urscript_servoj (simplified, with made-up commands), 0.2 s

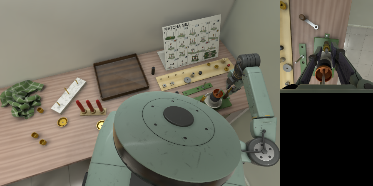R joints 100 105 -75 105 -80 96 66, 577 -360 125, 9 -15 -99, -85 -52 0, 25. Torso joints 613. Base. Camera 10 53 941, 50 8 -86, 14 -99 -1
servoj([1.7377, 1.8397, -1.3138, 1.8295, -1.4013, 1.6761, 1.1582])
rq_move(201)
set_torso([0.613])
set_base([0.000, 0.000, 0.0000])

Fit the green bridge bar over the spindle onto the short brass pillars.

servoj([1.7359, 1.8530, -1.2997, 1.8167, -1.3868, 1.6880, 1.1526])
set_base([0.000, 0.000, 0.0001])
